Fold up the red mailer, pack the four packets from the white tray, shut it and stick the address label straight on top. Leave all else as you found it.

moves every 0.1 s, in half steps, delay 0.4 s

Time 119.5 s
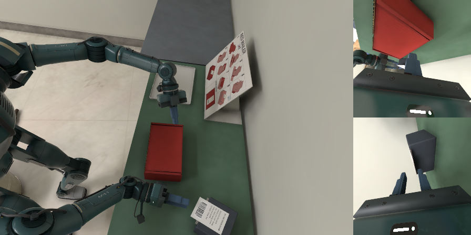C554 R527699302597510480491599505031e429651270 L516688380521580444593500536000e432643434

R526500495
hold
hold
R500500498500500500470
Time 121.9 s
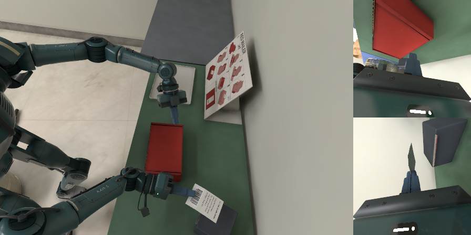C554 R531683305598511484490599505000e430640267 L516688380521580444593500536000e432643434

R440502588501478506500
R440502588500478504500
R438502588502478504500e505494524
R444506584502480504500
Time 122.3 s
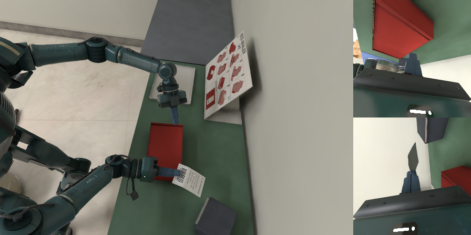C554 R517682324599514501486599504000e430637267 L516688380521580444593500536000e432643434

R453512574500482504500
R472534554500486504500
R492546531500492502500
R500536514
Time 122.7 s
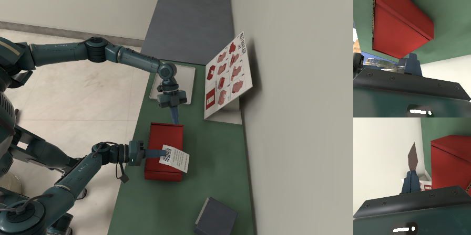C554 R505682341597517515482598502000e431636271 L516688380521580444593500536000e432643434

hold
hold
hold
R500512500 L500504466
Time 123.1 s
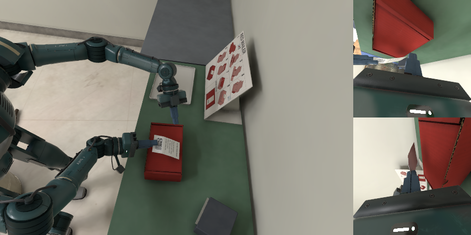C554 R497688355594520526479598501000e431640276 L516688380521580444593500536000e432643434

R498524500e499512506 L501508429
R496530500e499516510 L501512409
R496528500e499516508 L502512415
R494530503e499518510 L501516423
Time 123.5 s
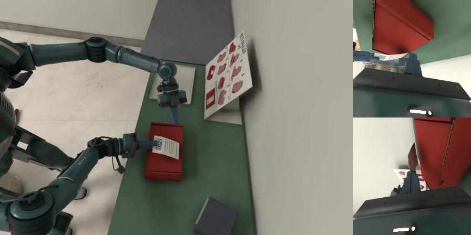C554 R497689355594520527479598501000e431642277 L516688380521580444593500536000e432643434

R496526502e497520504 L502518433
R498516500e499512504 L500530452
R500506500 L498538468
L500530486
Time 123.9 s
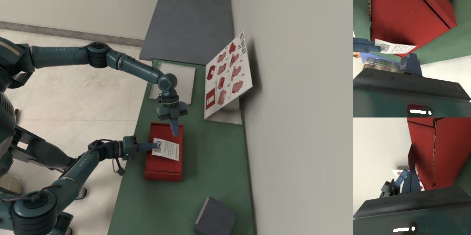C554 R496695355594520527479598501000e431645279 L516690364521580444593500536000e436644425

hold
hold
hold
L502518502
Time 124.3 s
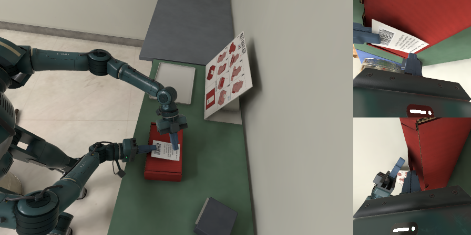C554 R496699355594520526479598501000e431647280 L516695354521580444593500536000e438647418

L502532502
L502526500
R498500500500500500514 L500514500
R498502500
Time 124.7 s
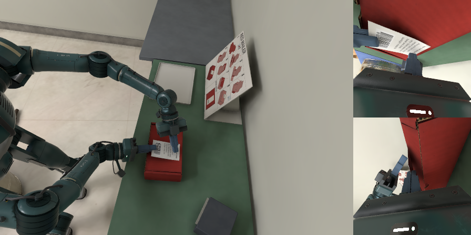C554 R496699356594520527479598501000e431647280 L517698352521580444593500536000e438648417

hold
hold
R500502498
R483500494
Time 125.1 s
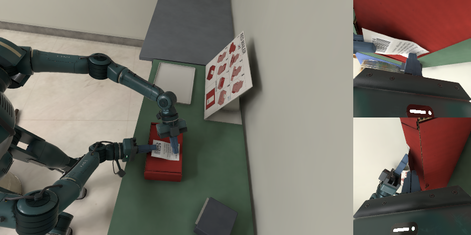C554 R496698356594520527479598501000e431647280 L517700353522579443593500536000e438649416

R465498490
R456496485
R457494481500500500511
R466486466e498482464
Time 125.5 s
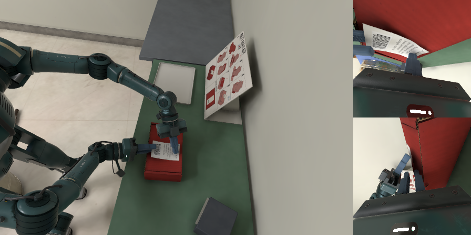C554 R495698356594520526479598501014e431647279 L517700353522579443593500536000e438649416

R474474449500500500521e496468452
R480468436
R484466434
R491478459
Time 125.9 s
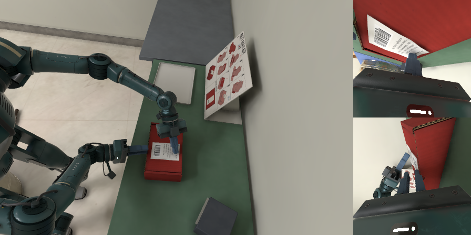C554 R486697353594520527479598501019e430647275 L517701353522579443593500536000e438649416

hold
hold
hold
hold
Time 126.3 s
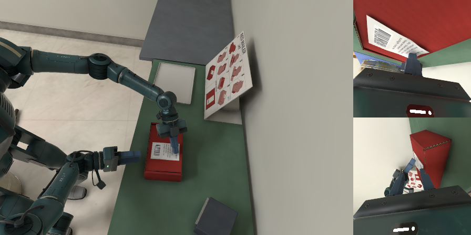C554 R481691340594520527479598501040e429640263 L517701353522579443593500536000e438649416

hold
R504502500
hold
R504502500
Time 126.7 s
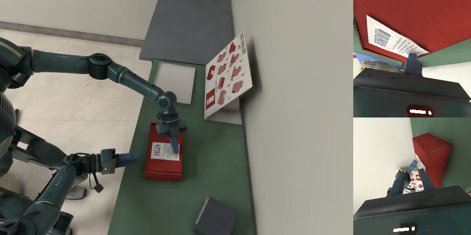C554 R481690339594520527479598501040e428639261 L517701353522579443593500536000e438649416

hold
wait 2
R498488480500500500513 L496496500
R495472462500500500526e487472461 L488482499
R494464452e484462456 L464478500
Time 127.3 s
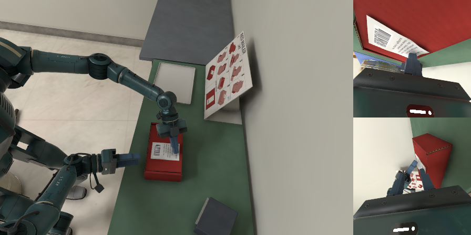C554 R481690339594520527479598501040e428639261 L517701353522579443593500536000e438649416

R494464452500500500526 L442490503
R494466452 L454518506
R495468456 L480534500500500500500
R497482472 L494528499
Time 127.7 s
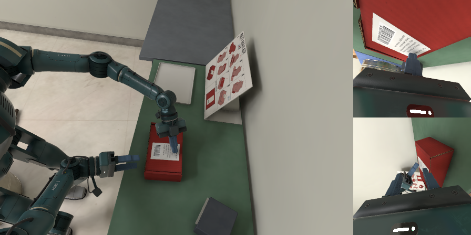C554 R481687335594520527479598501054e427637257 L516699353521580444593500536000e437648418

R499494492 L498510500
L494494501e499488506
L486478502
L464474502
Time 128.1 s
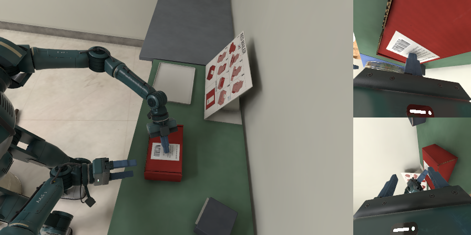C554 R479679324594520527479598501080e422630246 L508701353523580444593499536000e434649427

L442490503
L454518504
L482536500
L496530499
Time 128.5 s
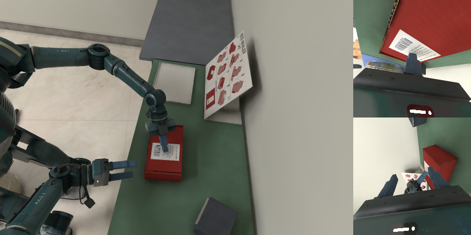C554 R479679324594520527479598501080e421629245 L506698353522580444593500536000e434647428

hold
L498512500
hold
hold
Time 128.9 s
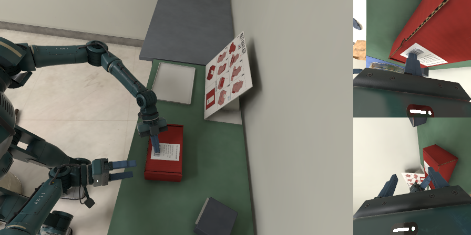C554 R479679324594520527479598501080e421629245 L498701354522580444593500536000e431648435

L498482514
L500452530502500502510e493470523
L505438542500500500500e491466527
L502450550500500500522
L503464556
L503472560500500500519
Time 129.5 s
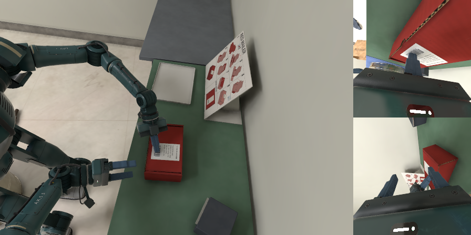C554 R479679324594520527479598501080e421629245 L498701354522580444593499536000e430648436

L504476562
L502478562500500502520
L502478562
L504478564500500500519
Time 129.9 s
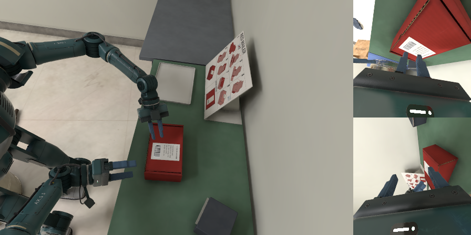C554 R479679324594520527479598501080e421629245 L498690365522580444593500536023e427643442

L504478564e481486525
L502478562500500500519
L501478560
L503480556
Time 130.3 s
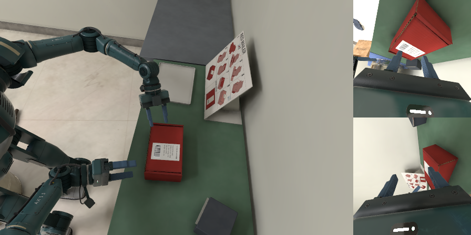C554 R479679324594520527479598501080e421629245 L499685378522580444593500537052e423641448

L502488536
hold
hold
hold
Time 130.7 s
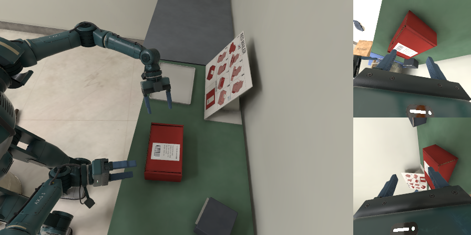C554 R479679324594520527479598501080e421629245 L499680391522580444593500537080e418639453

hold
hold
hold
hold
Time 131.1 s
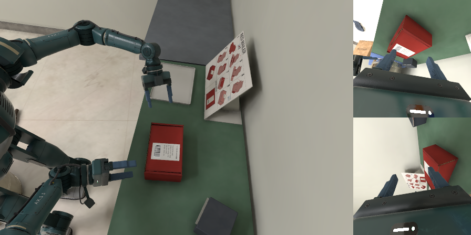C554 R479679324594520527479598501080e421629245 L499678396522580444593500536080e417639454

hold
hold
hold
hold
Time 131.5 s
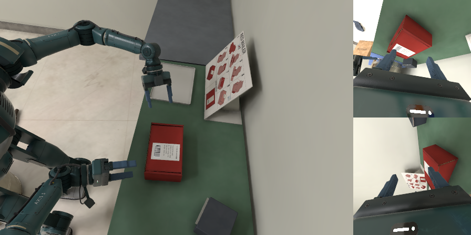C554 R479679324594520527479598501080e421629245 L499678396522580444593500537080e417639454

hold
hold
hold
hold
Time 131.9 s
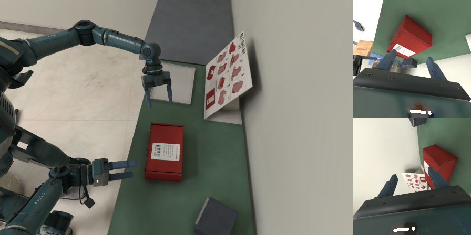C554 R479679324594520527479598501080e421629245 L499678396522580444593500537080e417639454

done
